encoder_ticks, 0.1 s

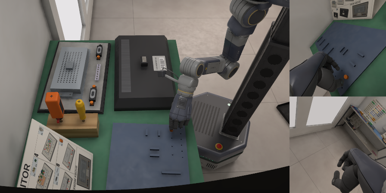R joints 42 49 6 52 -2 -64 -4, 532 -634 78, 0 0 -100, 73 -69 0, 4, tips 18 33 106, 18 61 108, 7 43 74, -10 40 66, -22 39 60. L joints 39 2 22 116 -20 -85 30, 208 539 67, 1 1 -100, 9 -100 0, 13, tips 15 -27 124, 15 -67 126, 6 -44 75, -10 -40 66, -21 -39 59. Torso joints 619. Base. Camera 146 1099 935, 19 -58 -79, -93 -37 4
2529,2610,2113,2638,2022,1320,2006,4,18,33,106,18,61,108,7,43,74,-10,40,66,-22,39,60,2496,2067,2295,3365,1819,1080,2389,13,15,-27,124,15,-67,126,6,-44,75,-10,-40,66,-21,-39,59,619,0,0,2048

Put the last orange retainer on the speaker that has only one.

2529,2610,2113,2638,2022,1320,2006,4,18,33,106,18,61,108,7,43,74,-10,40,66,-22,39,60,2492,2045,2292,3338,1819,1115,2411,13,15,-27,124,15,-67,125,6,-44,74,-10,-40,66,-21,-40,59,618,0,0,2048
